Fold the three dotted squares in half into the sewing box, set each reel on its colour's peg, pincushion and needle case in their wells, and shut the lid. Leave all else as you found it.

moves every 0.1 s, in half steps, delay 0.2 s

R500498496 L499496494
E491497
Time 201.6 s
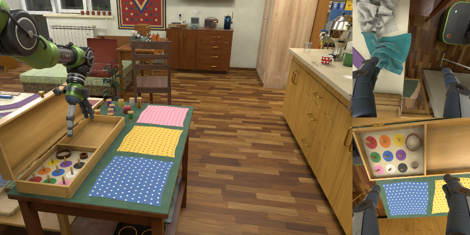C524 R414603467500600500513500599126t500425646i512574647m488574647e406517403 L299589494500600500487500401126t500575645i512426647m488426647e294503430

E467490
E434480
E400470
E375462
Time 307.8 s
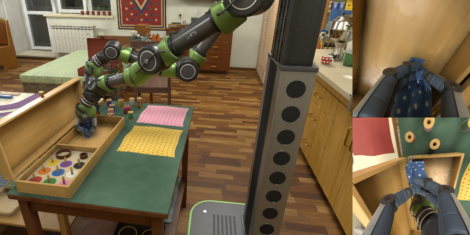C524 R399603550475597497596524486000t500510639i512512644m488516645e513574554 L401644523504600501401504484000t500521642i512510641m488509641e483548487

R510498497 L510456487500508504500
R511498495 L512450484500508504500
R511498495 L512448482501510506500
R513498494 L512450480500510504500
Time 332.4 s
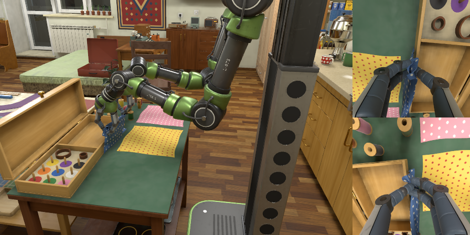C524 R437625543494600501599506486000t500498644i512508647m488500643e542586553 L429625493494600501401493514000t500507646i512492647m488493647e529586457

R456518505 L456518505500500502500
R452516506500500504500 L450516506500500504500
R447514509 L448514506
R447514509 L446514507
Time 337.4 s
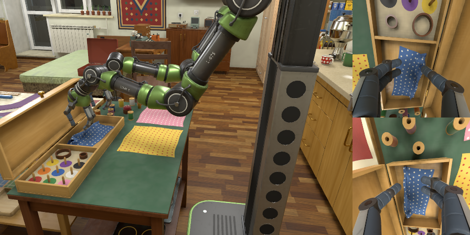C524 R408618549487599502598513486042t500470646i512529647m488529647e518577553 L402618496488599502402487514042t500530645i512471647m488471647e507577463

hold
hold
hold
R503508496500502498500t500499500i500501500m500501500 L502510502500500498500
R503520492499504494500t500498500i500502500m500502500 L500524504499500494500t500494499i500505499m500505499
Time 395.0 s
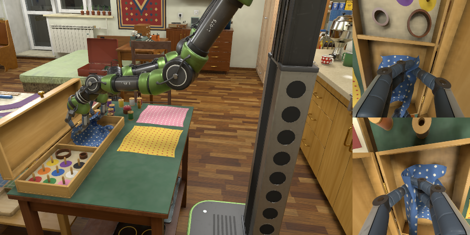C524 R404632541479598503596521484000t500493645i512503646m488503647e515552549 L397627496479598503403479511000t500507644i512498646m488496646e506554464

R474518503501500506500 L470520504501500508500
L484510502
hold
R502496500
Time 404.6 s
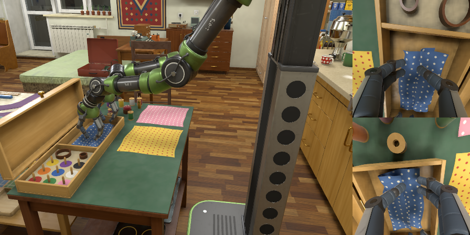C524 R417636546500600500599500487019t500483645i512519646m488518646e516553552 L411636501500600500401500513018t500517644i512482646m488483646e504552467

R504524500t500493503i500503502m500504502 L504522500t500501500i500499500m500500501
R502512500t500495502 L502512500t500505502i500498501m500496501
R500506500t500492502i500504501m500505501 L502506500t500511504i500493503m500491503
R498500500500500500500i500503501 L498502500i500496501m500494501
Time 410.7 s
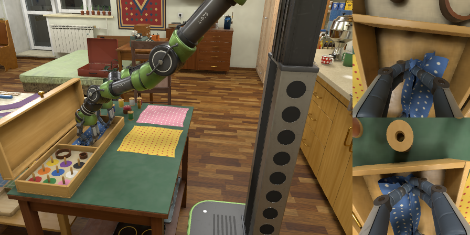C524 R414643546500600500599500487000t500494646i512505647m488506647e508548552 L407643501500600500401500514000t500507645i512497647m488496646e494544471

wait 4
R504496501 L504496498
R504488501 L504488500
R502476500m500475486 L504478500
R502468500t500531479m500476486 L504466500
R504460500 L504460500
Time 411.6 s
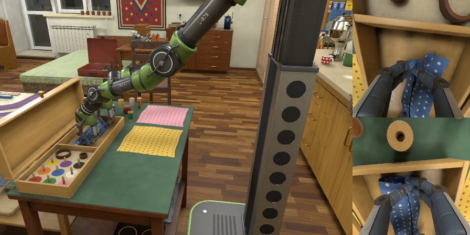C524 R413642546500600499599500487000t500495645i512505647m488505646e509549552 L407642502500600500401500514000t500507645i512497647m488496646e496546470

R504458500 L506456501
R504454500 L504454501
R502452500 L504450500
R502446500 L502446500
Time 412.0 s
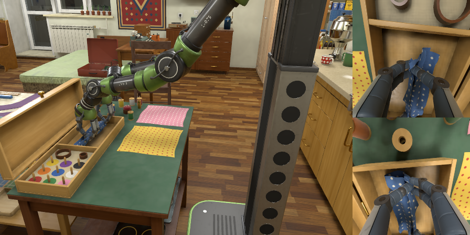C524 R414635546500600500599500487000t500495645i512505647m488505646e513551552 L408635502500600500401500514000t500507645i512497647m488496646e500550468

R502444498 L502442500
R502438498 L502438500
R504434498 L504436500
R504432500 L506434499
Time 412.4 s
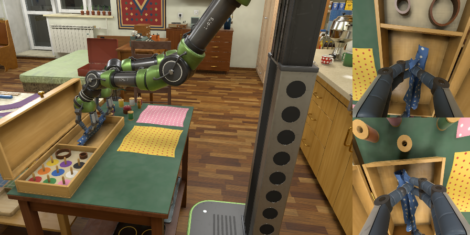C524 R413626546500600500599500487000t500495645i512505647m488505646e516553552 L407626502500600500401500514000t500507645i512497647m488496646e504552467

R504432500 L504430500
R504432500 L504430501
R504432500 L504432500
R504434500 L506436499
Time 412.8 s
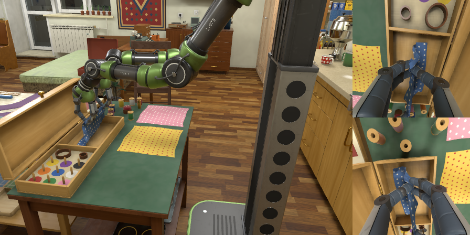C524 R414615546500600500599500487000t500495645i512505647m488505646e518554552 L408614502500600500401500513000t500507645i512497647m488496646e505553466

R504438500 L506438499
R506440499 L508440499
R508440499 L510440499
R514438498 L512438499
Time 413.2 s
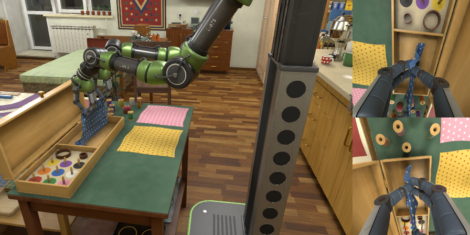C524 R414605546500600500599500487000t500495645i512505647m488505646e518554552 L408605502500600500401500513000t500507645i512497647m488496646e506553466

R516438498 L516438498
R520440498 L518438498
R522442497 L522440497
R522446497 L520444498
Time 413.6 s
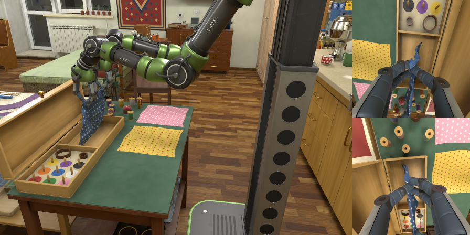C524 R416594546500600500599500487000t500495645i512505647m488505646e519555552 L411594502500600500401500514000t500507645i512497647m488496646e507554466

R520450498 L520450498
R516458496 L516458498
R514466496 L514468498
R510478499 L510480499
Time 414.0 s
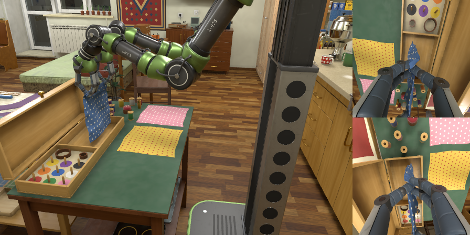C524 R420585545500600500599500487000t500495645i512505647m488505646e519555552 L414585501500600500401500514000t500507645i512497647m488496646e508554466

R506488499
hold
hold
hold
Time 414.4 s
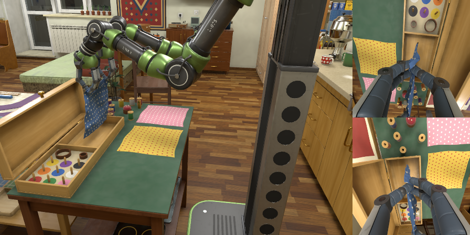C524 R420583545500600500599500487000t500495645i512505647m488505646e519555552 L415583501500600500401500514000t500507645i512497647m488496646e508554466

hold
hold
hold
hold
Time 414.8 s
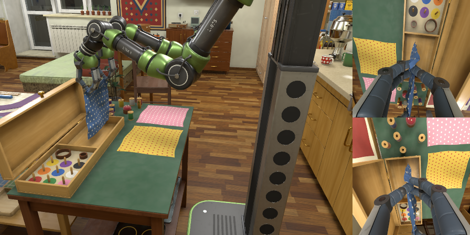C524 R420583545500600500599500487000t500495645i512505647m488505646e519555552 L415583501500600500401500514000t500507645i512497647m488496646e508554466

hold
R514498498 L514498498
R526498497 L526496495
R542498495 L542496495
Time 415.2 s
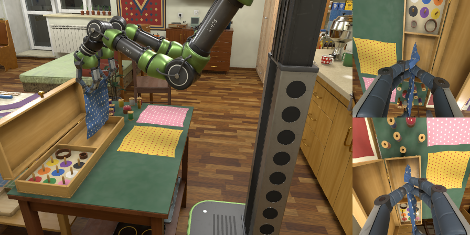C524 R421583545500600500599500487000t500495645i512505647m488505646e520555552 L415583501500600500401500514000t500507645i512497647m488496646e508554466

R550496494 L550496494
R558496493 L558496493
R560496493 L561496490
R560496493 L560496493
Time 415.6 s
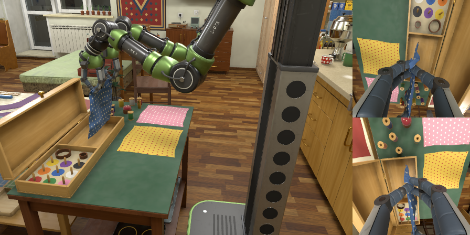C524 R427583544500600500599500487000t500495645i512505647m488505646e524557552 L421582500500600500401500513000t500507645i512497647m488496646e512556465

R556496493 L556496493
R550498494 L548498494
R537498493 L537498493
R526498495 L524498497
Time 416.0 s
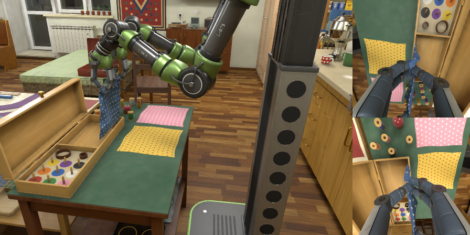C524 R437582543500600500599500487000t500495645i512505647m488505646e533561552 L432582499500600500401500514000t500507645i512497647m488496646e521561462

hold
hold
hold
L502498500
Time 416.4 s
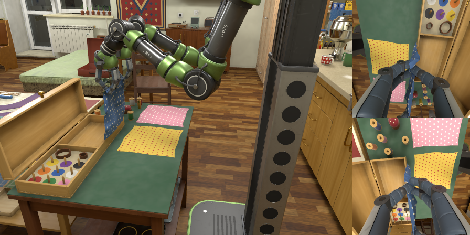C524 R440582542500600500599500487000t500495645i512505647m488505646e536562552 L434582499500600500401500513000t500507645i512497647m488496646e523561461

hold
hold
B500504500
B500514500
B500527500
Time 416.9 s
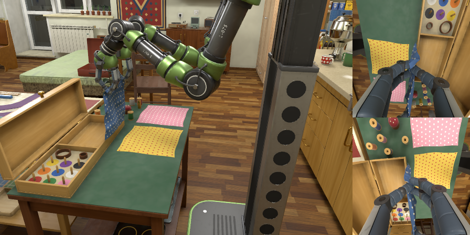C524 R440582542500600500599500487000t500495645i512505647m488505646e535562552 L434582498500600500401500514000t500507645i512497647m488496646e523561461

L501500490 B500539500
B500549500
B500557500
B500562499
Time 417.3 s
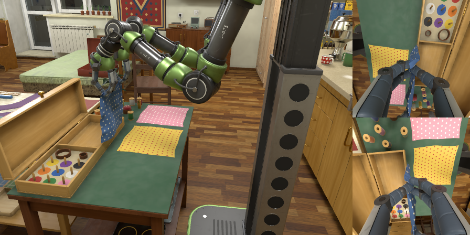C524 R438582528500600499599500487000t500495645i512505647m488505646e533562537 L433582484500600499401500514000t500507645i512497647m488496646e521561446

B500565499
B500564499
B500561500
B500555500
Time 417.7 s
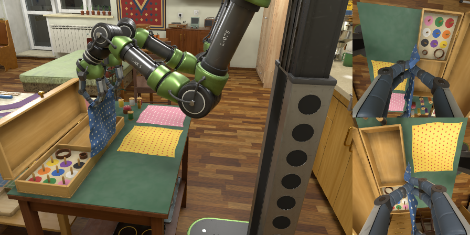C524 R435582501500600500599500487000t500495645i512505647m488504646e530562511 L429582457500600500401500514000t500507645i512497647m488496646e517561420

B500547500
B500537500
B500525500
B500512500
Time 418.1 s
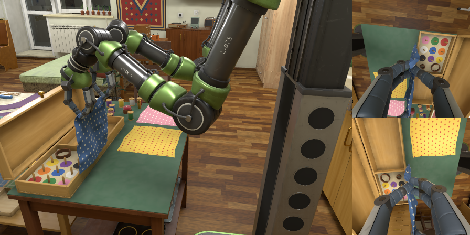C524 R433582480500600500599500487000t500495645i512505647m488504646e528562491 L427582437500600500401500514000t500507645i512497647m488496646e515561400

hold
hold
hold
hold
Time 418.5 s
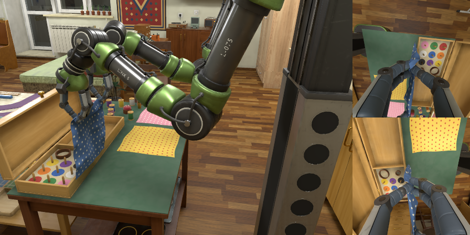C524 R432582479500600500599500487000t500495645i512505647m488504646e528562489 L426582435500600500401500514000t500507645i512497647m488496646e514561398

R501498494
hold
hold
hold
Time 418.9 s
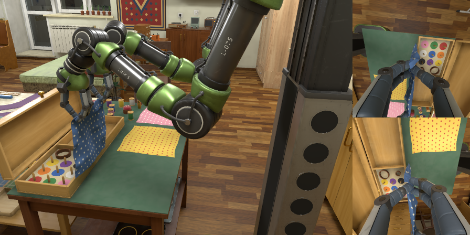C524 R432582478500600500599500487000t500495645i512505647m488504646e528562489 L426582434500600500401500514000t500507645i512497647m488496646e514561397

hold
hold
hold
hold
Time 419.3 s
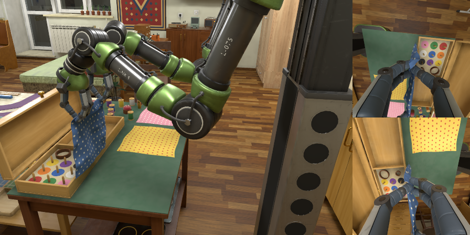C524 R432582479500600500599500487000t500495645i512505647m488504646e528562488 L426582435500600500401500514000t500507645i512497647m488496646e514561397

hold
R500510500 L500510500
R498524500 L500524500
R498540500 L498540500
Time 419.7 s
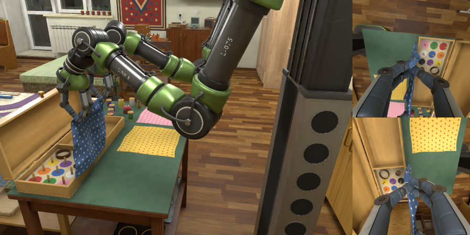C524 R432582478500600500599500487000t500495645i512505647m488504646e528562489 L426582435500600500401500514000t500507645i512497647m488496646e514561397

R496546501 L498548500
R496552501 L498554500
R498552500 L500554498
R506550499 L504550498
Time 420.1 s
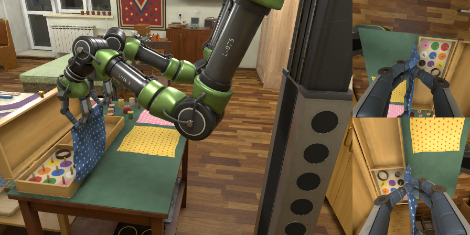C524 R431590479500600500599500487000t500495645i512505647m488504646e529563489 L426590435501600500401501514000t500507645i512497647m488496646e516562396

R514544498 L512546498
R524542497 L524542497
R532540496 L534540496
R540540495 L540540495
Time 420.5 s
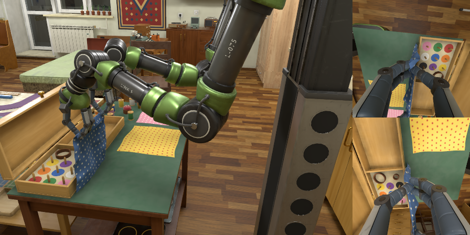C524 R433598478500600500599500487000t500495645i512505647m488504646e533564489 L427598435501600500401501514000t500507645i512497647m488496646e519563395

R544540494 L544540494
R546542494 L546542494
R548546494 L547544492
R552548493 L551548491
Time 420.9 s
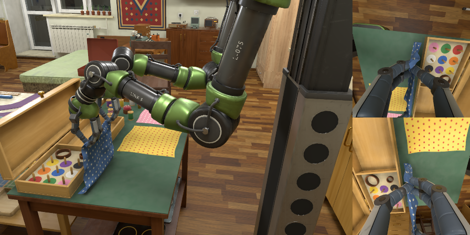C524 R438604478500600500599500487000t500495645i512505647m488504646e538565490 L433604434500600500401500514000t500507645i512497647m488496646e524564393

R555550491 L556550493
R562550492 L562552492
R563552492 L563552492
R565552492 L565552492
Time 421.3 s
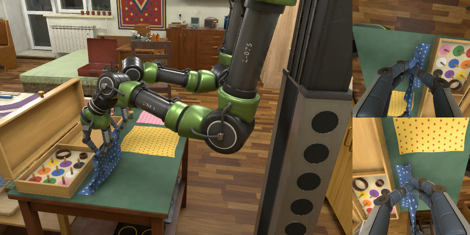C524 R447613476500600500599500487000t500495645i512505647m488504646e547566491 L441613433500600500401500514000t500507645i512497647m488496646e532566389

R565550490 L565550492
R563548492 L563548492
R562546492 L561546490
R563544492 L563544492
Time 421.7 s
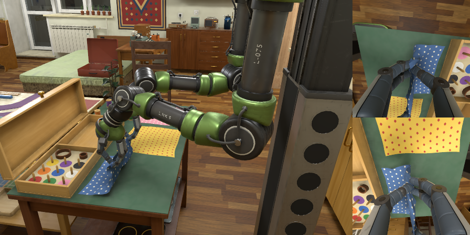C524 R458622475500600500599500487000t500495645i512505647m488504646e558567493 L452621431500600500401500514000t500507645i512497647m488496646e541567384

R565542492 L565542490
R567540491 L569540491
R567538491 L569538491
R565538492 L565538492
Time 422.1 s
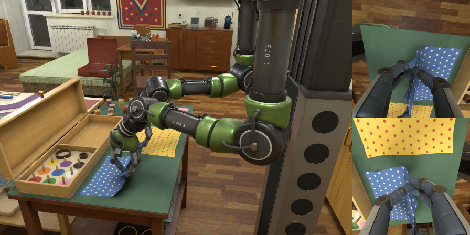C524 R470630474500600500599500487000t500495645i512505647m488504646e569566497 L464630430500600500401500514000t500507645i512497647m488496646e551566377

R562536492 L560536492
R550534494 L548534494
R534530496 L534532496
R518530498 L518530498
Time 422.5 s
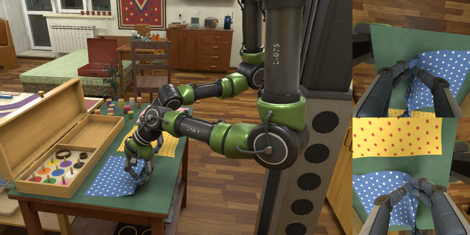C524 R480636472500600500599500487000t500495645i512505647m488504646e576564501 L474636428500600500401500514000t500507645i512497647m488496646e556565372

R506528499 L506528497
R498528500 L498526500
R492524501 L492524501
R492520501 L492522501
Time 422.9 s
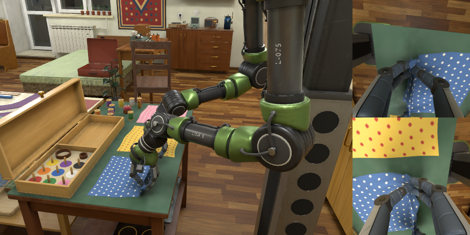C524 R482641472500600500599500487000t500495645i512505647m488504646e576564501 L476641428500600500401500514000t500507645i512497647m488496646e557565371

R492516501 L492516501
L496510501
hold
R502506500 Lt500470480
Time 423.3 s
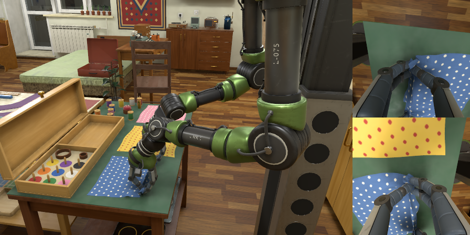C524 R480644472500600500599500487000t500495645i512505647m488504646e575564500 L474644428500600500401500514000t500506645i512497647m488496646e555565373

hold
hold
hold
hold
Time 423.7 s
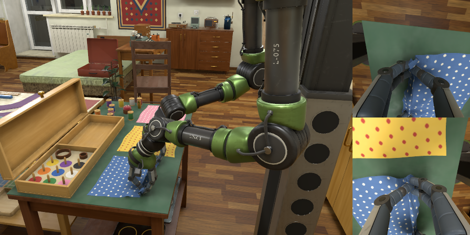C524 R480645472500600500599500487000t500495645i512505647m488504646e575565500 L474644429500600500401500514000t500506645i512497647m488496646e555565373

hold
R500500500
R498502500
hold
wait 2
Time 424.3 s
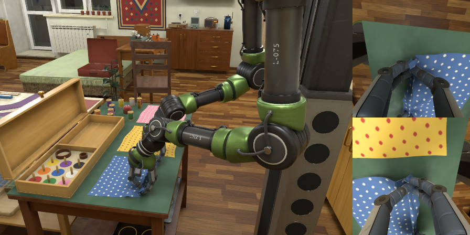C524 R480645472500600500599500487000t500495645i512505647m488504646e574565500 L474644429500600500401500514000t500506645i512497647m488496646e555565373

Rt500529480i500476486m500477487 Li500524485m500522487
Rt500517488i500487492m500488493 Lt500482489i500512492m500511493
Rt500492498i500510498m500511499 Lt500507499i500489499m500488500
Rt500476501i500524500m500525501 Lt500526501i500473500m500475501
Rt500470502i500528501m500528502 Lt500529502i500473501m500471502
Rm500522501 Lt500524501i500477500
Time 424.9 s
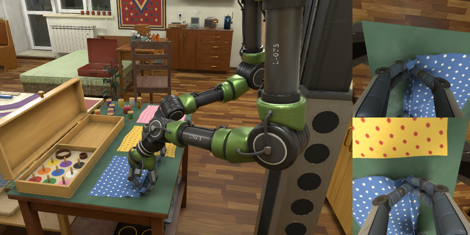C524 R480645472500600500599500487000t500493643i512508645m488508645e574565500 L474644428500600500401500514000t500507643i512493646m488492645e555565373

R502498500t500489500i500511500m500511500 Lt500510500i500489500m500489500
Ri500503500m500504500 Lm500497500
hold
hold
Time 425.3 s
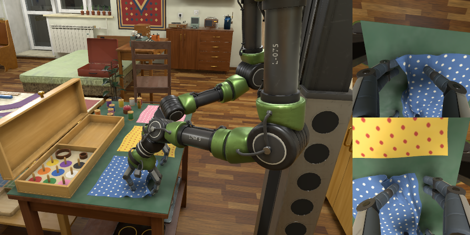C524 R480645472500600500599500487050t500466646i512533647m488533647e574565500 L474645428500600500401500514050t500535645i512467646m488467647e555565373

hold
Lt500499500
L500500500
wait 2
R502490500 L502490500
R504478499 L504480499
R506466499 L504468499
R506460499 L506460499
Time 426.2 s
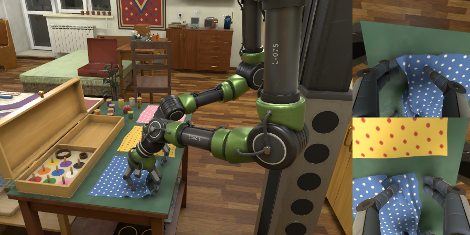C524 R480644472500600500599500487050t500466645i512533647m488534647e575565500 L474644428500600500401500514050t500534645i512467647m488467647e555565373

R506458499 L504458499
R502460500 L502460500
R496466501 L494466499
R484472504 L486472498
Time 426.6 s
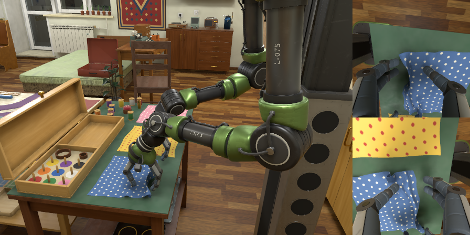C524 R481639472500600500599500487050t500466645i512533647m488534647e576564501 L475639428500600500401500514050t500534645i512467647m488467647e557565371

R471476510 L472476500
R459478513 L460478499
R452480516 L450480500
R452484516 L447482499
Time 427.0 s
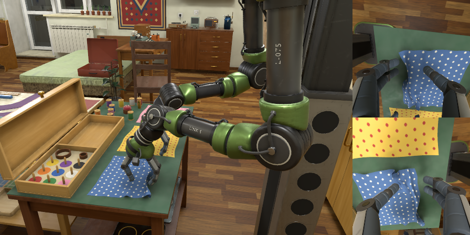C524 R479633473500600500599500487050t500466645i512533647m488534647e576564500 L473633428500600500401500514050t500534645i512467647m488467647e556565372

R455486514 L452486500
R465488512 L464488499
R479492507 L478492499
R490494503
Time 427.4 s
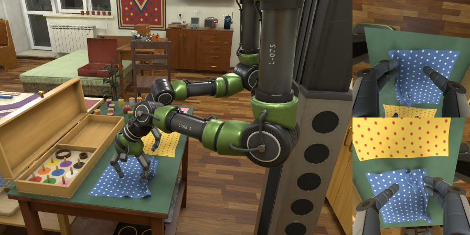C524 R470631475500600500599500487050t500466645i512533647m488534647e570566497 L464630428501600500401501514050t500534645i512467647m488467647e552566377

hold
hold
hold
R500510498m500499500 L500500500
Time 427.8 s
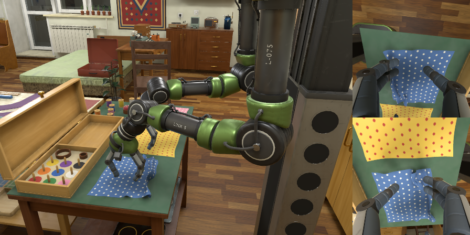C524 R467630476500600500599500487050t500466645i512533647m488534647e568566496 L461630428500600500401501514050t500534645i512467647m488467647e550566378

R498520496t500501500
R495534495t500504499i500497499m500496499 L500502500
R491540495t500501500i500499500m500499500
R491544493t500505499i500496499m500496499 L502504500
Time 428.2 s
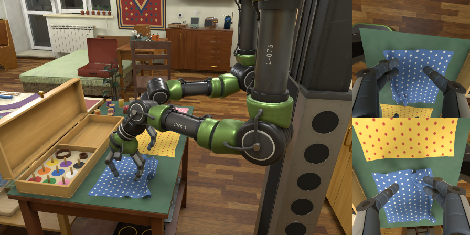C524 R467632476500600500599500487050t500466645i512533647m488533647e567566496 L461630428500600500401500514050t500534645i512467647m488467647e550566378

R491544493t500500501i500500501m500499500 L502504502
R493542495 L500504502
R496538497m500501500 L500504502
R498530498t500499500 L500504500
